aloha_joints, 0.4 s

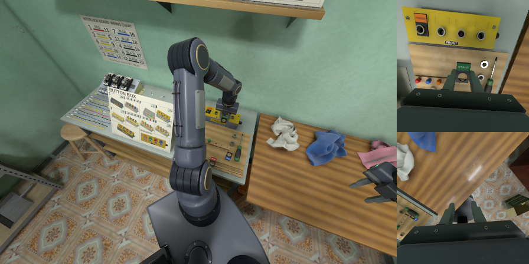R joints -6 37 17 79 -30 75 35, 523 -117 1061, 0 0 -100, -8 -100 0, 39. L joints 43 28 14 97 -32 49 28, 409 451 921, 0 0 -100, 64 -77 0, 31. Torso joints 555. Base. Head 60 55. Camera 9 63 1558, 29 49 -82, 86 -50 0
[0.746, 0.488, 0.241, 1.698, -0.551, 0.860, 0.496, 0.28, -0.104, 0.646, 0.299, 1.382, -0.523, 1.303, 0.616, 0.36, 0.555, 0.000, 0.000, 0.000, 1.043, 0.964]

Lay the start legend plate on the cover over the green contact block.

[0.866, 0.661, 0.270, 1.328, -0.525, 1.005, 0.275, 0.23, -0.105, 0.646, 0.299, 1.381, -0.523, 1.304, 0.616, 0.36, 0.555, 0.000, 0.000, 0.000, 1.043, 0.964]
